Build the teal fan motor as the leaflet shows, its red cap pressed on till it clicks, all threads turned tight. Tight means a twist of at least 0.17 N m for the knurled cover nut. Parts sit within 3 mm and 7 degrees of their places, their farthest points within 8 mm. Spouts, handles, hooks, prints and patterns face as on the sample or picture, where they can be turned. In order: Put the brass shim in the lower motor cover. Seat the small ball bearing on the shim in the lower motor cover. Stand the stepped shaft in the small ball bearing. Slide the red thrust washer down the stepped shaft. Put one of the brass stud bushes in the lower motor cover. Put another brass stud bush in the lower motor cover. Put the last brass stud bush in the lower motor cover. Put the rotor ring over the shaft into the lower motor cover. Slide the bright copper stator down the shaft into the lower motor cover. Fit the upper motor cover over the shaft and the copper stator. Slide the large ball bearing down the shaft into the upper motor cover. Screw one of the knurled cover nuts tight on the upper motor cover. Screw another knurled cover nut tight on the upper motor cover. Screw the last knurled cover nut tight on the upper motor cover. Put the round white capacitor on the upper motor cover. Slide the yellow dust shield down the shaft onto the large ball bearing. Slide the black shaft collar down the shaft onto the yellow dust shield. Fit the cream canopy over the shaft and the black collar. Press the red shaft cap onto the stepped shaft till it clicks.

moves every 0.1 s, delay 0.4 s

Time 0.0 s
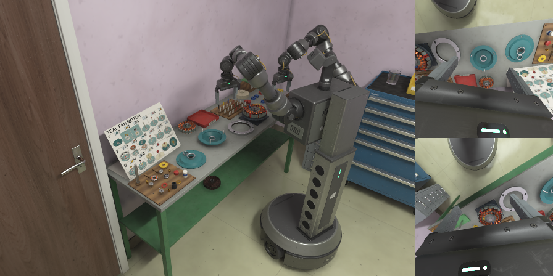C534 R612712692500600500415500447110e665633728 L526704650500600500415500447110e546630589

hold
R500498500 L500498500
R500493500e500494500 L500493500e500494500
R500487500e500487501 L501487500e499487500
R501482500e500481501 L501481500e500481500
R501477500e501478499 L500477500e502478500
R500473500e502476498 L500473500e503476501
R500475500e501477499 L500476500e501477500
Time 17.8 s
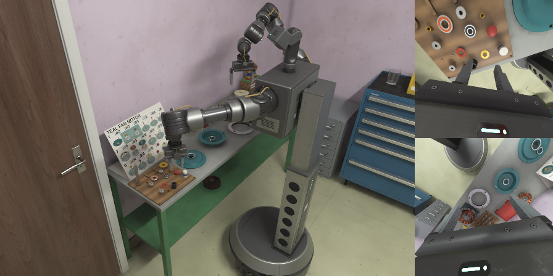C534 R548685666499600500402499480110e584601714 L459763567500600499596500527048e468661516

R516525536501524500500e521519525
R515525536500524500500e524515522
R515525536500524500500e526512519 L500500500
R515526536500525500500e526516519
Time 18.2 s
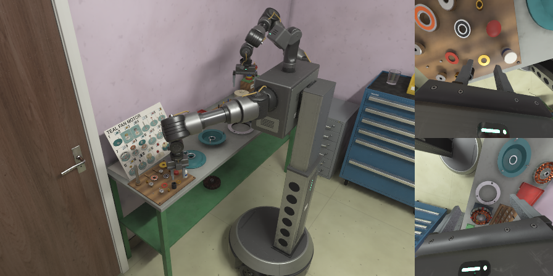C534 R555698683500600500402500521110e592612731 L461776567500600500596500527048e467669519

R515526537501525500500
R515525537501524500500
R516525537500524500500
R516526536500524500500
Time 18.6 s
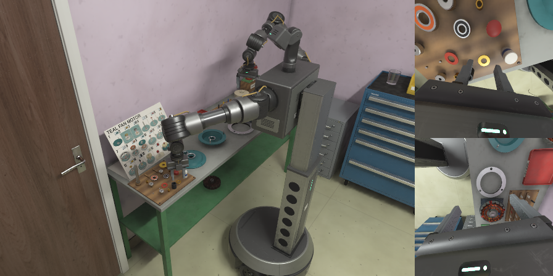C534 R561708697500600499414500551110e600617738 L461777566500600500596500527048e467669519

R515526536501524500500
R515526536501525500500e527521511
R514525535500524500500
R513527531500521500500
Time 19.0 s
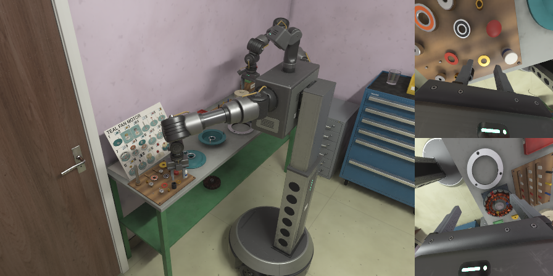C534 R568719713500600499438501578110e612628747 L461777566500600500596500527048e467669519

R511528524501517500500
R506524514501510500500
R502518506
R500510501
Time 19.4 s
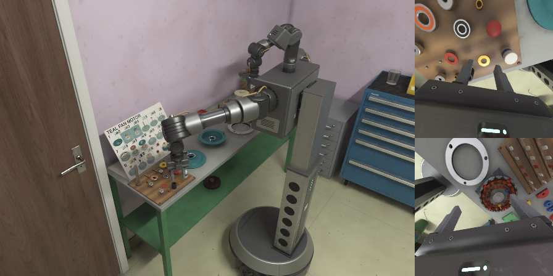C534 R574730728500600499470501595110e623638752 L461777566500600500596500527048e467669519

hold
hold
hold
L500506500
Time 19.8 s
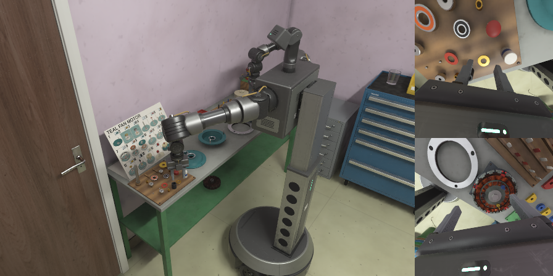C534 R576740734500600500482500598110e627646755 L461776567500600500596500527048e467669519

L500513500
L500515499
L500513499500501499500
L500508500
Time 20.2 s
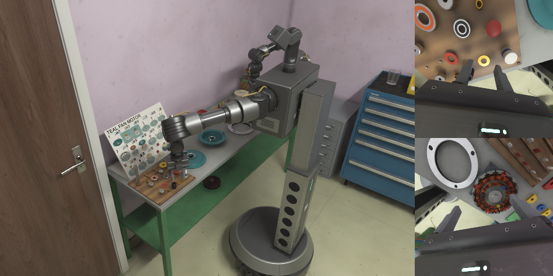C534 R576740734500600500482500598110e627646755 L461777566500600500596500527048e467669519

L501503500500500500500
L501500500
hold
hold
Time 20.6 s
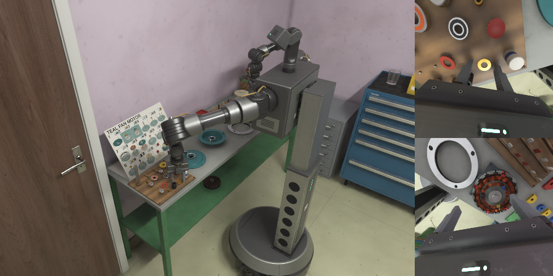C534 R576740733500600500481500598110e627646755 L460783566501600500596499527048e466673521

L500500500500500500478
hold
hold
hold
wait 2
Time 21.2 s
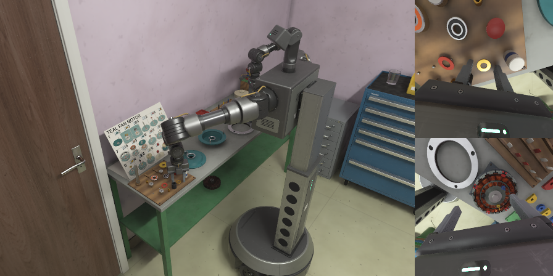C534 R576740734500600500481500598110e627646755 L461783566500600500596500527048e466673521

L500500500500500500495
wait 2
L500492500
L500483500
L501471502
L503461506
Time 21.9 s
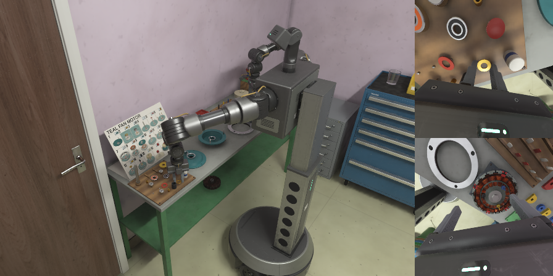C534 R576740734500600500481500598110e627646755 L461783566500600500596500527030e466673521

L507459515
L512463526
R500500501 L517475538
L519488545e485493543
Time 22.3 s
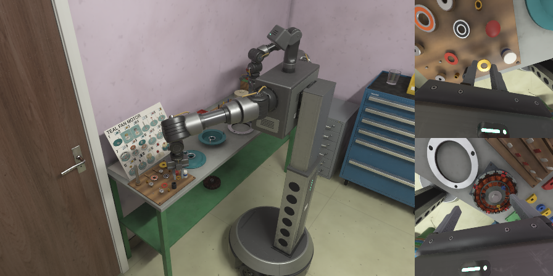C534 R576740733500600500481500598110e627646755 L461774567500600500596500527030e467670518

L521497547e485497550
L521500548e487500553
L522501548e491502553
L522500547e494502554
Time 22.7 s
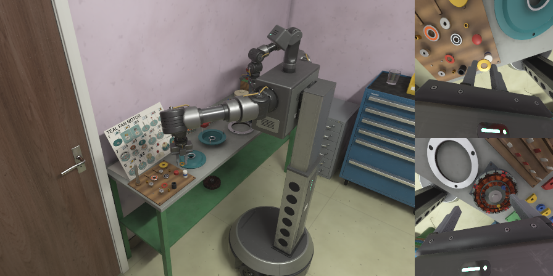C534 R576740734500600500481500598110e627646755 L467760580500600500596500527030e465663524

L521500547e498502554
L521500548e501502554
L522501548e505503554
L522501547e508503553
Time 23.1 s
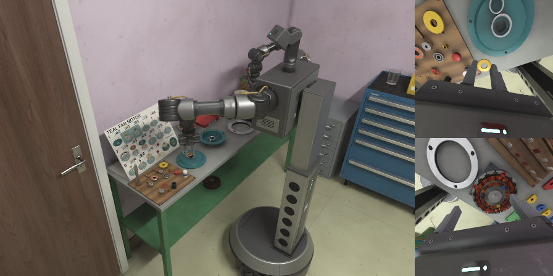C534 R576740734500600500481500598110e627646755 L476760600500600499596500527030e459663547

L521501547
L521501547
L522500547
L522500548
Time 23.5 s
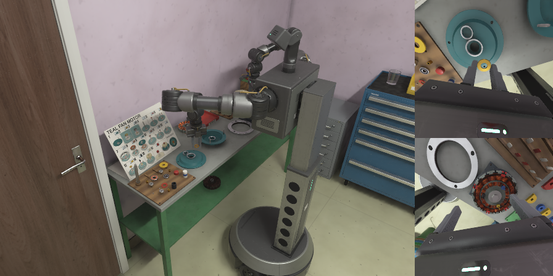C534 R576740734500600500481500598110e627646755 L485761621500600499596500527030e460664570

L521501547
L521501547
L521504546
L520509544
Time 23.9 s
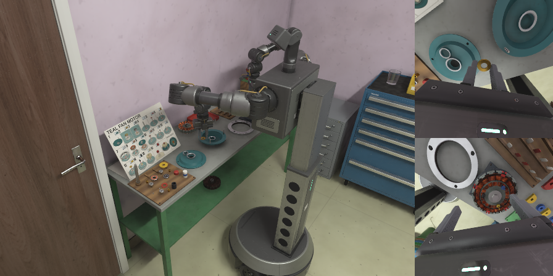C534 R576740734500600500481500598110e627646755 L495761644500600499596500527030e468666597

L516519534
L510527523
L505526512
L501519504
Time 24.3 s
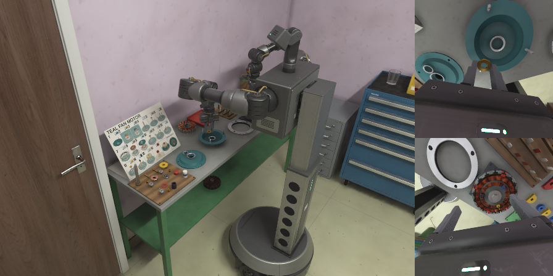C534 R576740734500600500481500598110e627646755 L504763664501600499596500527030e479669615

L500510500
hold
hold
L500506498
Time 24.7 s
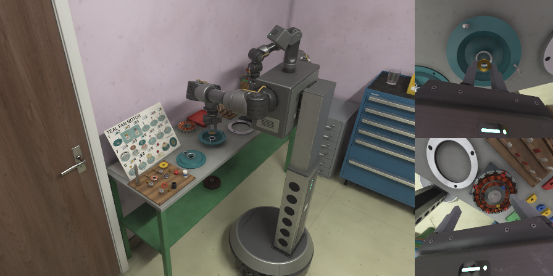C534 R576740734500600500481500598110e627646755 L507773671500600499596500527030e485676621

L500512498
L500515498e503506501
L500513500e503504501
L500508500e501503499
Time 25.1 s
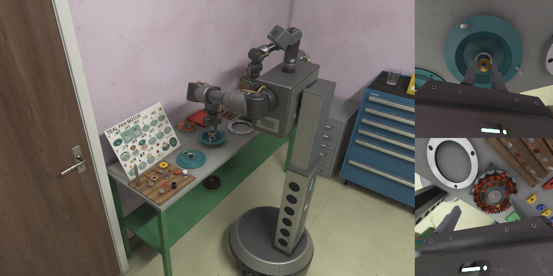C534 R576740734500600500481500598110e627646755 L507774671500600500596500527030e485677621

Le500503499
hold
hold
L500500499500500500510
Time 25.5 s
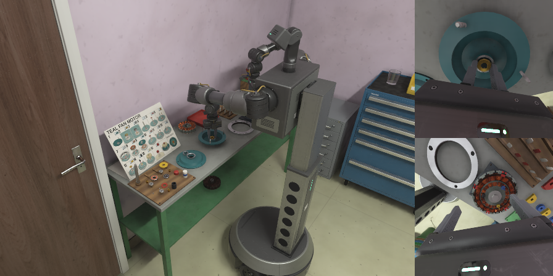C534 R576740734500600500481500598110e627646755 L507780670500600500596500527030e486680622

L500500500500500500509
hold
hold
hold
hold
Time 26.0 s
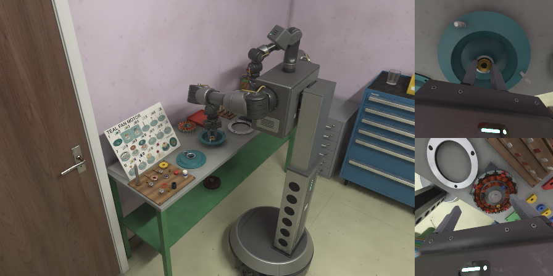C534 R576740734500600500481500598110e627646755 L507780670500600500596500527030e486681622

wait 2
L500492500
L499482499
L496470495
L492462489500500500511
L485464478
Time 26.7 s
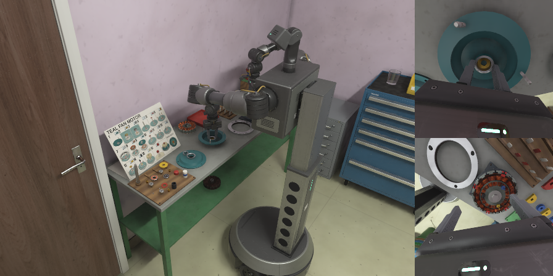C534 R576740734500600500481500598110e627646755 L507780670500600500596500527039e486680622

L478474467
L473487460
L470498457
L469503456
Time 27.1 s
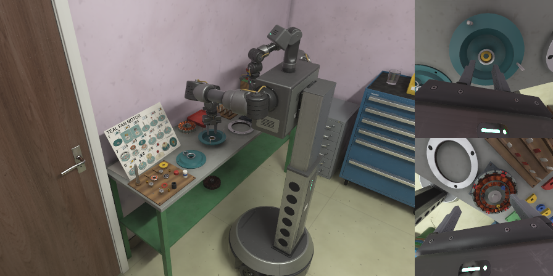C534 R576740734500600500481500598110e627646755 L505769668500600500596500527039e482673619

L470504456e479496456
L470504456
L470504456
L470504455
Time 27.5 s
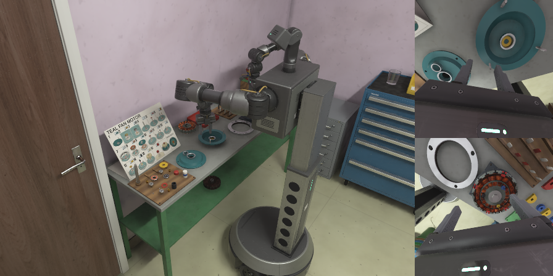C534 R576740734500600500481500598110e627646755 L494762652500600500596500527050e470667603

L469504455
L469504456
L469504456
L470504456e497497456
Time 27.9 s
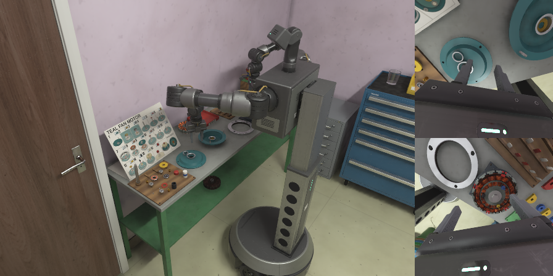C534 R576740734500600500481500598110e627646755 L482764633500600500596500527050e462666583

Re500499500 L470504456e499496456
L470503456e502497458
L470503456
L470505455
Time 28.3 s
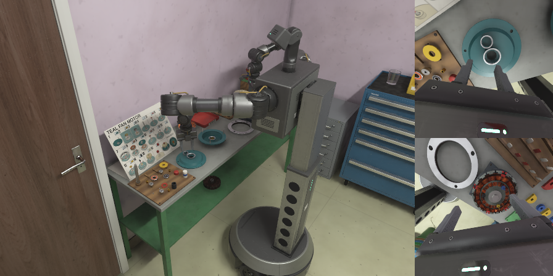C534 R576740734500600500481500598110e627646755 L468765614501600500596500527050e459666562

L470504458
L474508463
L480513470
L488516482500500501500
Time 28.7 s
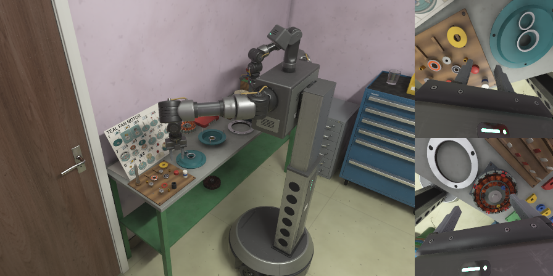C534 R576740734500600500481500598110e627646755 L455767595501600500596499527050e460665544

L495515493
L499509498
hold
hold
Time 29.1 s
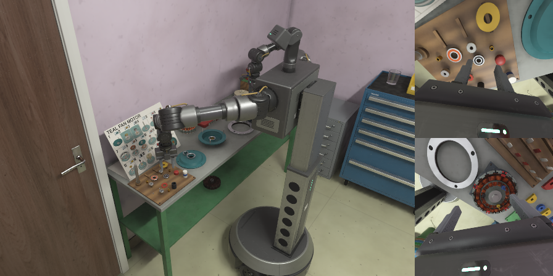C534 R576740734500600500481500598110e627646755 L444772577500600500596500527050e462667531

hold
L500506500
L500513500
L500516500
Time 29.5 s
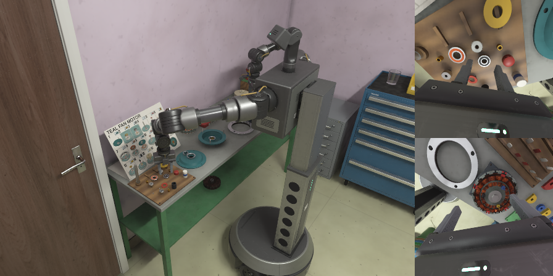C534 R576740734500600500481500598110e627646755 L443775576500600500596500527050e462669531

L500514501
L500508500
hold
hold
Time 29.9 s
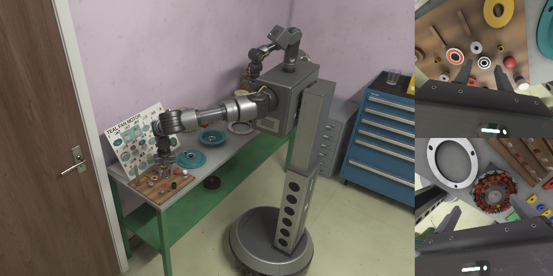C534 R576740734500600500481500598110e627646755 L443778576500600500596500527050e462670532

L501500500500500500478
hold
hold
hold
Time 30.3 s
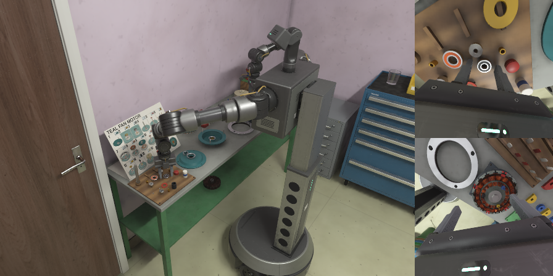C534 R576740734500600500481500598110e627646755 L443781576500600500596500527050e462673533

hold
hold
L500499500500500500495
hold
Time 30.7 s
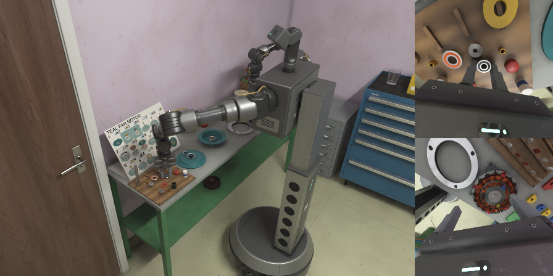C534 R576740734500600500481500598110e627646755 L443782577500600500596500527032e462673533

hold
L500500500
hold
L500499500
L500492500e500493498
L501483501e500488496
L504471505e500481496
L508462510
L515464522
L523474532
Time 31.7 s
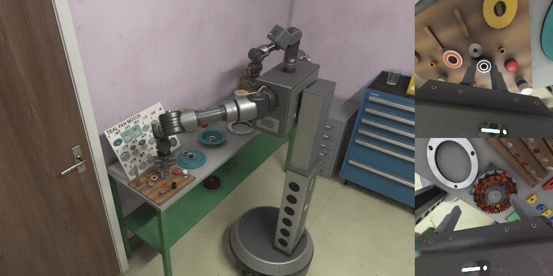C534 R576740734500600500481500598110e627646755 L443780577500600500596500527031e462672533

L527485541
L529495544
L531501544
L531503544e496503544
